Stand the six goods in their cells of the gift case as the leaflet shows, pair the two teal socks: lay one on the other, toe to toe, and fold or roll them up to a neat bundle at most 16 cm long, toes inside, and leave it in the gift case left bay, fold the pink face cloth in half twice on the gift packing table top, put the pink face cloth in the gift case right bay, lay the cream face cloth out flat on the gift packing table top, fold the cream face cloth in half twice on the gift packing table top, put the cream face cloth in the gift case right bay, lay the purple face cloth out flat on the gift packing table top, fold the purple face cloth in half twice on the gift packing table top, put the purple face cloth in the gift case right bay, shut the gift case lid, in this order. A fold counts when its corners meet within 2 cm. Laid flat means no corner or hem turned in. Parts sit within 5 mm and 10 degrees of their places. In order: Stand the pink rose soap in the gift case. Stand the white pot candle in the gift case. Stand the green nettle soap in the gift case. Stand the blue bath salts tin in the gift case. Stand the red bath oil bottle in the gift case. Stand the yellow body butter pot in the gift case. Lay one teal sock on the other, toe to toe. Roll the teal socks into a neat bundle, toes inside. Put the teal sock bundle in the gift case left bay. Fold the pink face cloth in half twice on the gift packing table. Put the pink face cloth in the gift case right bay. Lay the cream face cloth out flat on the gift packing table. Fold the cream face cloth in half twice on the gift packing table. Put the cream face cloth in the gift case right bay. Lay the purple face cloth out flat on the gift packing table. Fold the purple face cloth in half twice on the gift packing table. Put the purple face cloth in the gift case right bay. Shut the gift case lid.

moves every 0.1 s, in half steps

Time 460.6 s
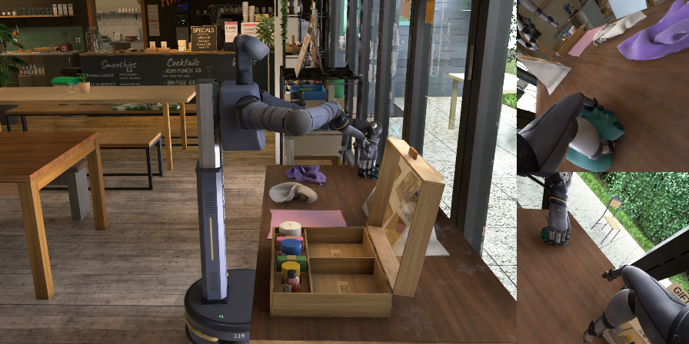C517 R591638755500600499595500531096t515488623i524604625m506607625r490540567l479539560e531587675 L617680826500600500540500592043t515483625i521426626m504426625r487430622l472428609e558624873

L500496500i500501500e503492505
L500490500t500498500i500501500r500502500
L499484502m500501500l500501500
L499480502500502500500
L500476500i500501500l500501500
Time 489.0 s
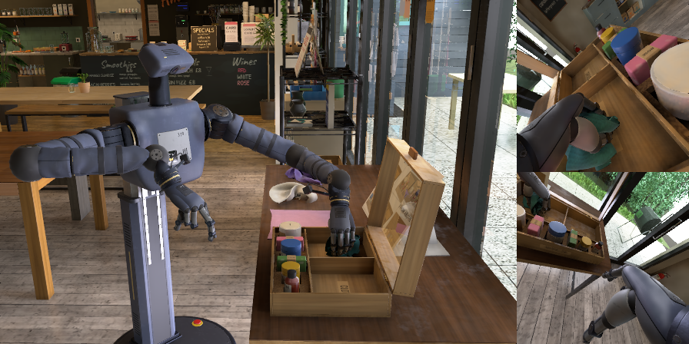C517 R455638568500600500587500451096t515488623i524604625m506607625r490540567l479539560e356586559 L558677618500600500504500600014t515470624i521440626m504441625r487446622l472445610e533628716

hold
hold
L501500497t500501501i500497501m500497501r500496501l499496501
L501500495t500517503i500481503m500482503r499480503l496482502
L501500495t500531501i500465501m500462501r500458501l498462498
L500500496t500536498i500462498m500460499r500455498l500463495
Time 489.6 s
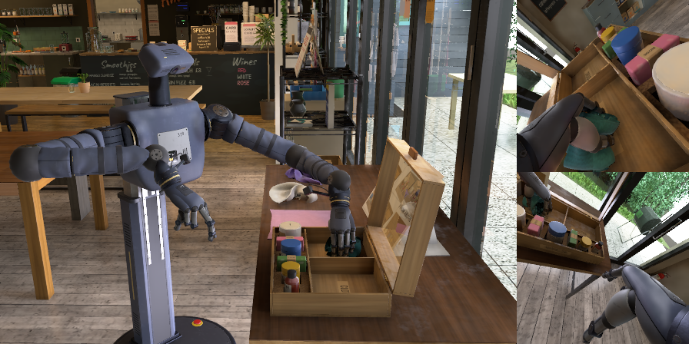C517 R455638568500600500587500451096t515488623i524604625m506607625r490540567l479539560e356586559 L558677617500600500504500600045t515484627i521423629m504425628r487427625l469427612e533628715

L499500494i500474496l502476494
L500500493l503489495
L500500493t500505499l502492496
L499498494l501493497
L499498494
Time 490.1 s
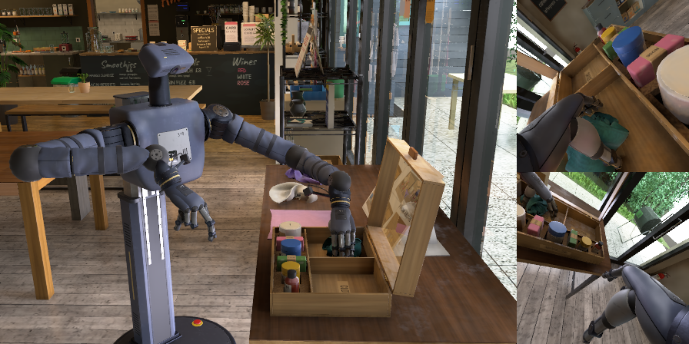C517 R455638568500600500587500451096t515488623i524604625m506607625r490540567l479539560e356586559 L558677615500600500504500600096t515510624i521397625m504397626r487396622l472399604e533628713

L499500494l500498499
L500500496
L501500495
L500500493
L499498494
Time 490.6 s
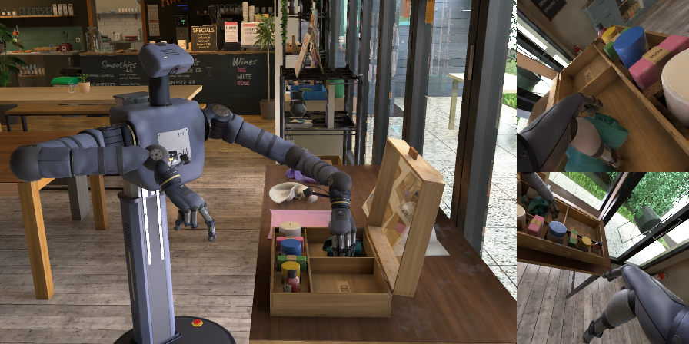C517 R455638568500600500587500451096t515488623i524604625m506607625r490540567l479539560e356586559 L558678613500600500504500600096t515510624i521397625m504397626r487396622l472397603e533628711

L499498494
L499500494
L499500494
L500500493
L501500495
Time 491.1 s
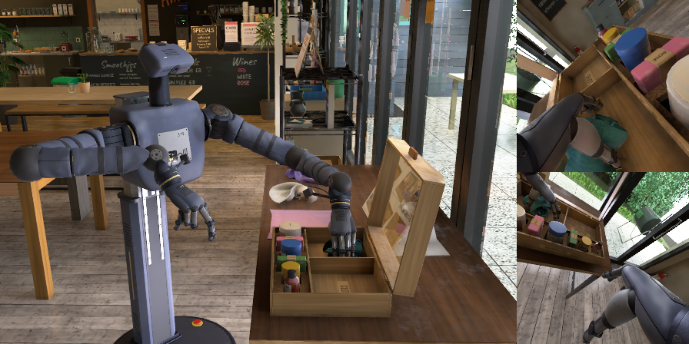C517 R455638568500600500587500451096t515488623i524604625m506607625r490540567l479539560e356586559 L557677612500600500504500600096t515510624i521397625m504397626r487396622l472397603e533628709

L500500496
L499500494
L499500494
L499500494
L499500494
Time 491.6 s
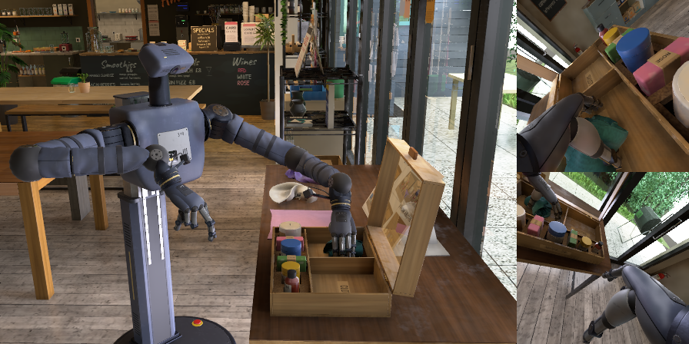C517 R455638568500600500587500451096t515488623i524604625m506607625r490540567l479539560e356586559 L557677610500600500504500600096t515510624i521397625m504397626r487396622l472397603e532628708

hold
hold
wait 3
L502490499
L502480499
L499466498
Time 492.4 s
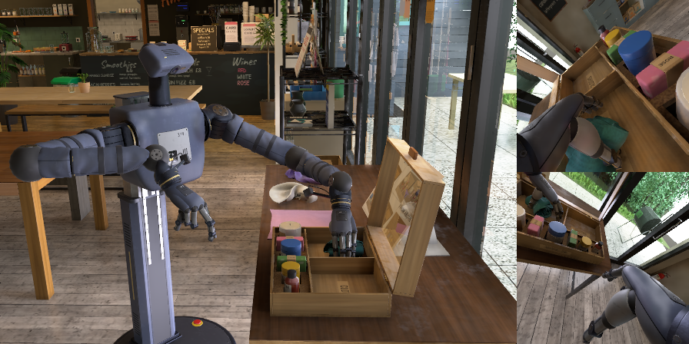C517 R455638568500600500587500451096t515488623i524604625m506607625r490540567l479539560e356586559 L557675609500600500504500600096t515510624i521397625m504397626r487396622l472397603e533628707

L499456498
L499444498e512472500
L499438498
L497436502500498500500
L494436506500496500500
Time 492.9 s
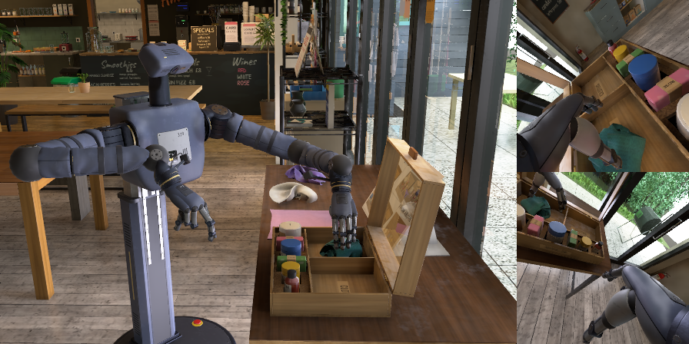C517 R455638568500600500587500451096t515488623i524604625m506607625r490540567l479539560e356586559 L557661609500600500503500600096t515510624i521397625m504397626r487396622l472397603e535621708

L493436511500494500500
L490440519500494500500
L489454537500492500500
L486470552500492500500
L485482562501490502500
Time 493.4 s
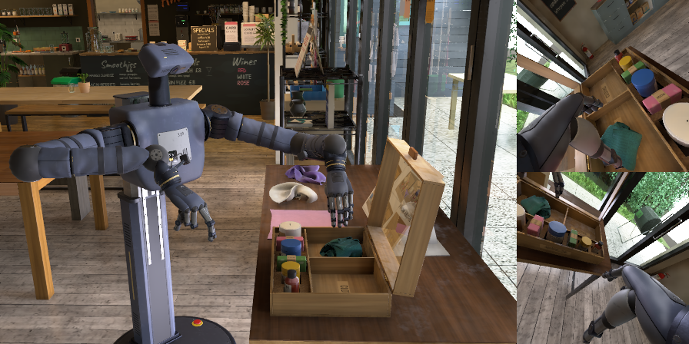C517 R455638568500600500587500451096t515488623i524604625m506607625r490540567l479539560e356586559 L554647617501600500497500600096t515510624i521397625m504397626r487396622l472397603e537617716

L485484562501490502500
L485486562500490500500
L485486562500490500500e497480567
L485486562501490502500e494480566
L485484562501490502500
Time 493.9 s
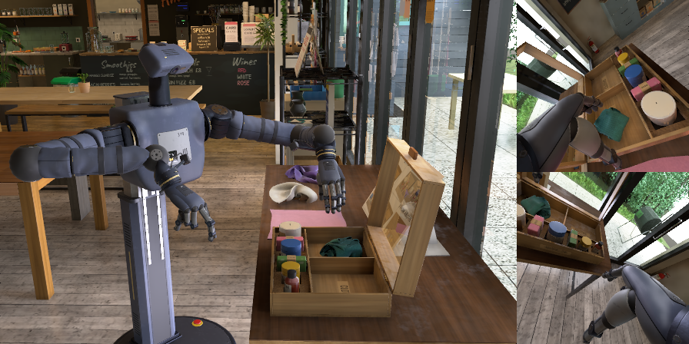C517 R455638568500600500587500451096t515488623i524604625m506607625r490540567l479539560e356586559 L551643632501600500488500599096t515510624i521397625m504397626r487396622l472397603e537613735

L483486563501490502500
L485486562500490500500
L485486562500490500500
L485486562501490502500
L485484562501490502500
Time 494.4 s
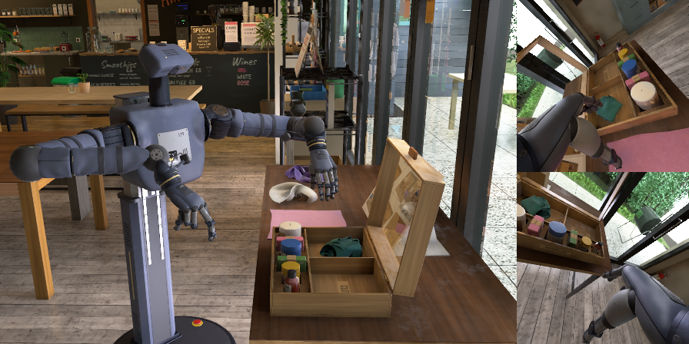C517 R455638568500600500587500451096t515488623i524604625m506607625r490540567l479539560e356586559 L546639651500600500477500597096t515510624i521397625m504397626r487396622l472397603e532607752

L484486560501490502500
L487488554500492500500
L490490543500494500500
L494494529501496502500
L496496516501496502500
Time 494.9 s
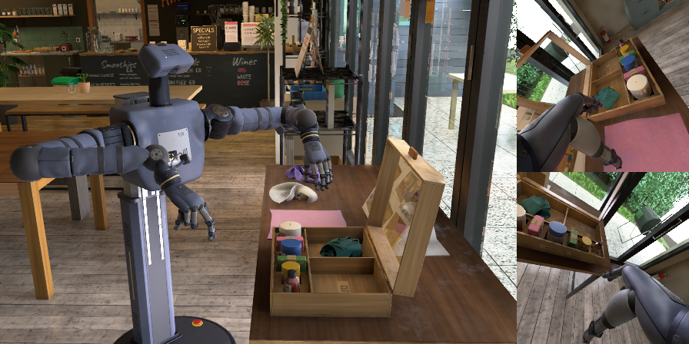C517 R455638568500600500587500451096t515488623i524604625m506607625r490540567l479539560e356586559 L543636664500600500470500595096t515510624i521397625m504397626r487396622l472397603e525600766

L498498508
hold
hold
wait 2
Li501499500m501499500r500508501l500502501
Lt500501500i502498500m502498500r501536495l501520506
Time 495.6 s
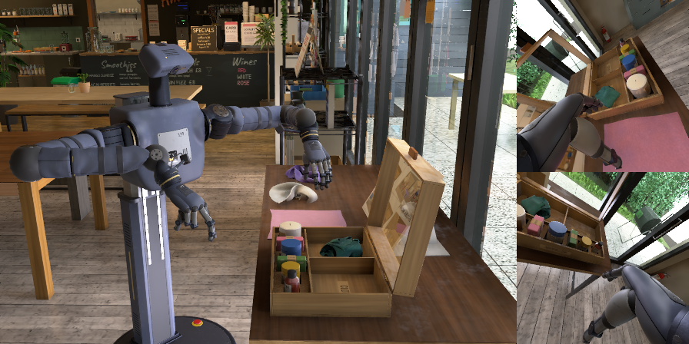C517 R455638568500600500587500451096t515488623i524604625m506607625r490540567l479539560e356586559 L543636665500600500469500595096t515510624i521397625m504397626r487397622l472398604e525599767

Lt500502500i502498500m502497500r502557473l505551497
Lt500502499r503553449l507561471
Li501499500r503529454l505541453
Lr502508473l503515461
Lt500501500r500501493l500500483
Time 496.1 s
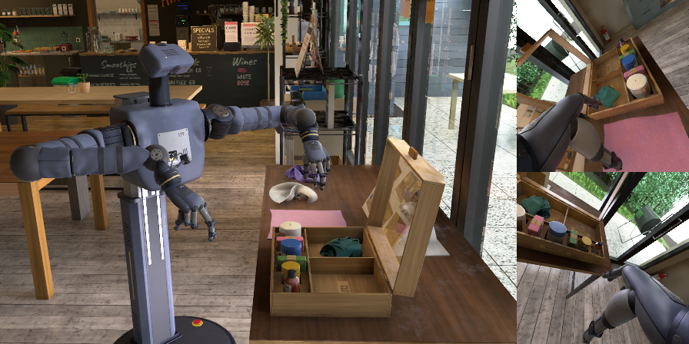C517 R455638568500600500587500451096t515488623i524604625m506607625r490540567l479539560e356586559 L543636665500600500469500595096t515512623i524395624m506394626r490460571l478462566e525599767

Lr500500495l501500495
Lr500499496l501499496
hold
Ll500500499
B500500504
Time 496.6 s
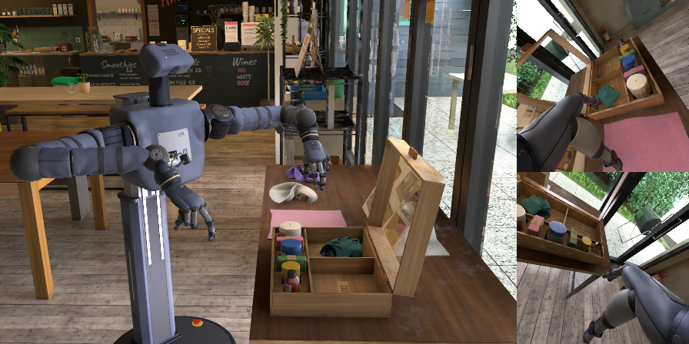C517 R455638568500600500587500451096t515488623i524604625m506607625r490540567l479539560e356586559 L543636665500600500469500595096t515512623i524394624m506394626r490460566l479461560e525599767

B500500512
B500500524
Ll500500499 B500500537
R504500503 L502500504 B500500548
B500500557
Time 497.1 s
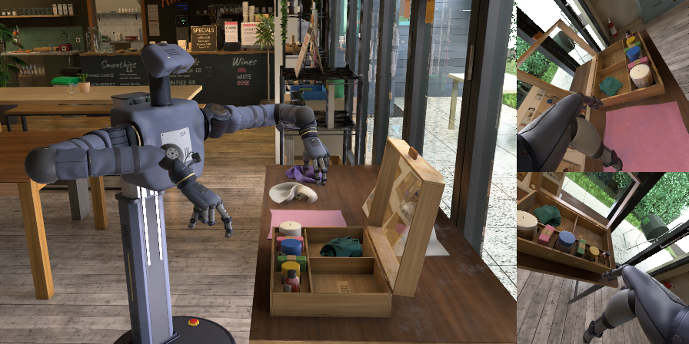C517 R468638574500600500592500460096t515488623i524604625m506607625r490540567l479539560e370586554 L545636679500600500459500591096t515512623i524394624m506394626r490460566l479461560e516599779

B500500564
L499500503 B500500570
R501498502 B500500574
B500500577
B500500578
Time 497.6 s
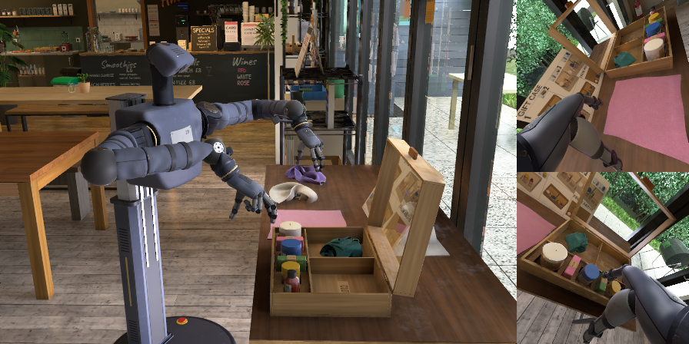C517 R494638592500600500599500483096t515488623i524604625m506607625r490540567l479539560e408586549 L543636713500600500439500579096t515512623i524394624m506394626r490460566l479461559e488599805

B500500576
B500500573
B500500567
B500500560
R498500498 B500500551
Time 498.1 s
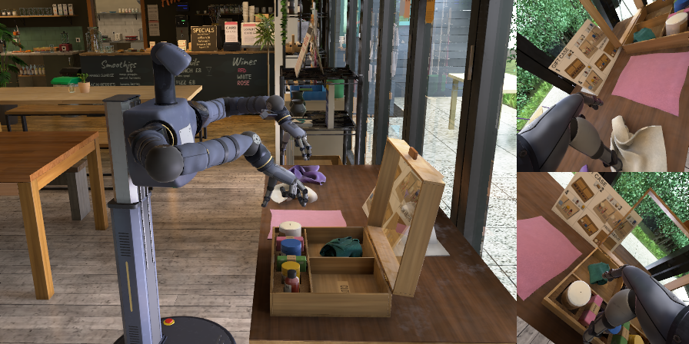C517 R519638622500600499599500512096t515488623i524604625m506607625r490540567l479539560e445586555 L531636752500600500419500558096t515512623i524394624m506394626r490460566l479461559e455599822

B500500542
L500500498 B500500531
B500500519
R498500498 L501500496
R499500496
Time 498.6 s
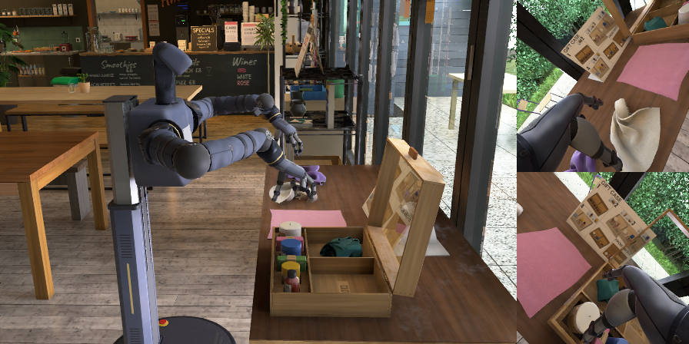C517 R525638634500600499597500522096t515488623i524604625m506607625r490540567l479539560e458586559 L524636764500600500413500549096t515512623i524394624m506394626r490460566l479461559e442599826

L501498496
hold
hold
R500500502t500503501i500499500m500498500 L500500500t500499501i500503501
R497502505t500512501i500491500m500490500 L498502491500498500500t500491501i500512501m501509499
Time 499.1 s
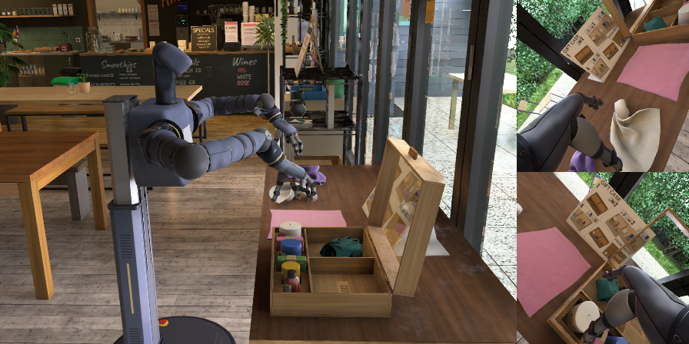C517 R524638633500600499598500522096t515488623i524604625m506606625r490540567l479539560e457586559 L524636763500600500413500550096t515512623i524394624m506394626r490460566l479461559e442599826

R496506509500502500500t500514501i500489500m500487500 L498506483500496500500t500489501i500515501m501511499
R494510517500504498500t500513501i500491500m500487501 L496510471500494498500t500485501i500512500m500511500
R493514525501506496500i500490499m500488500 L494514462498490498500t500487500i500511499m500512500
R489516530501506496500i500488500m500488500 L492516451498488498500t500487500i500512500m500513500
R486520536500506498500t500501498i500489500m500488500 L491518445500488498500t500487500i500513500m500512500
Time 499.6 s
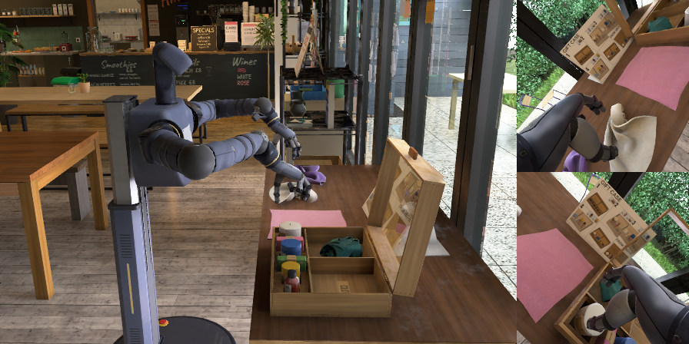C517 R523641638502600500598498519070t516504626i523589625m506589625r490540567l479539560e461587561 L523638756501600499410501544069t515495624i524413625m506409625r490460566l479461559e447603825

R486522536500508498500t499507499i500488500m500488500 L492520441498488498500t500487500i500513500m500512500
R488522536501508496500t500510500i500489500m500488500 L494522441498486498500t500489500i500505500m500512500
R488520538501508496500t500511500i500495500m500495500 L492520443501486496500i500505500m500506500
R486520538501508496500t500511500i500496500m500495500 L492518443501486496500t500498500m500505500
R486520536501508496500t500501500i500499500m500499500e540504533 L492520441498486498500t500502500i500500501m500500501
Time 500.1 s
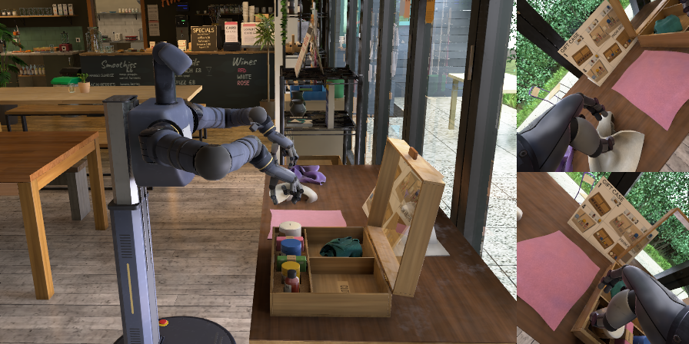C517 R519647649505600500599495511043t515516625i523574625m506574625r490540567l479539560e471590568 L521644739504600499405504531038t515479624i524427625m506426625r490460566l479461559e460612818

R486522536500506498500t500503499i500495499m500495499r500500499l500501499 L492520441498486498500t500497500i500502500m500503500r500500499
R486522536500506498500t500502500i500499500m500499500l500501500 L492520443498486498500t500498500i500501500m500502500r499500500
R487524534500506498500t500505500 L492520441499488496500t500495499i500504499m500503499r500500499
R486530528500506498500t500503500i500500501m501500500 L490520441501488496500t500499500i500501500m500501500r500500501e553536444
R485536521500504498500t500510498i500495499m500496498r500500498l500500499 L490522443500486498500e550534441
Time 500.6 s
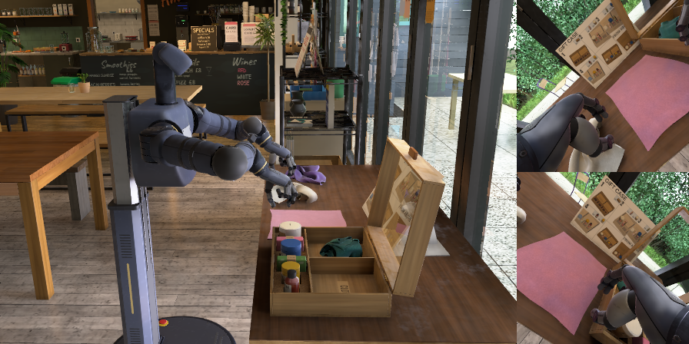C517 R516652657507600500600493505036t515520624i523571625m506571625r490540566l479540560e481593576 L519649724507600499402507520032t515477624i524429625m506429625r490460566l479461559e475624805

R487538514500502498500t500502500i501500500m500501500r500500501l500499500 L491528447500488498500i500499500e539536443
R490540506i500501500r500500501 L489538455500490498500t500501500e527536453
R489542502500502500500m500503501r500500501 L486548472
R489542502 L485556486500496500500r500500499
R489542502 L484558497
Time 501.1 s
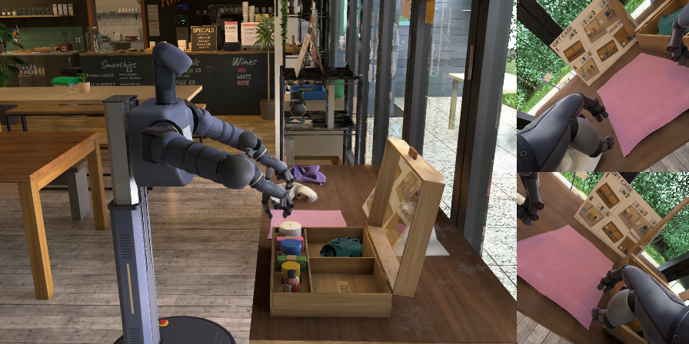C517 R513665660508600500600492503034t515523624i523571625m506572625r490540566l479539560e484601579 L515661713508600499401508511034t515478624i524429625m506429625r490460567l479461559e479633795

R489542502 L485558501
R490538500e501518504 L487552501
R492530500 L490542500
R496520499 L494528501
R498512500 L496518501
